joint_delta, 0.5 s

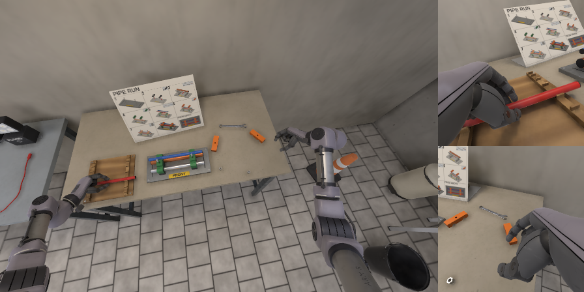R joints 27 19 78 49 -77 -2, 591 -293 153, -16 48 -86, 98 18 -9, 26, tips 15 18 124, 23 74 126, 5 43 74, -11 40 66, -27 38 59. L joints 5 47 45 126 -44 -66, 440 572 26, 35 -41 -84, -94 -17 -31, 13, tips 15 -32 124, 22 -61 125, 5 -60 126, -11 -40 66, -27 -38 59. Torso joints 608. Base. Head 0 63. Camera 223 0 853, 45 0 -89, 0 -100 0

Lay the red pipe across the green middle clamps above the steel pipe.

Rt500500500i500500500m500500500r500500500l500500500 L500500500500500500487t501485495i499508498m500509496r500500497l500500497
